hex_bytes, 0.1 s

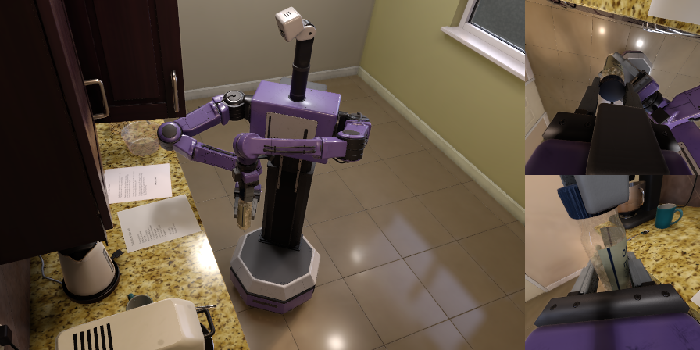R 2 1095 995, -9 24 -97, -100 0 9, 51. L 3 995 1002, 0 100 0, -38 0 93, 44. Camera 2147, 4 67 74, 100 -6 0

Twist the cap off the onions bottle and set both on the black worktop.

8008008008008008008EF8047FA7D1800800800A3A
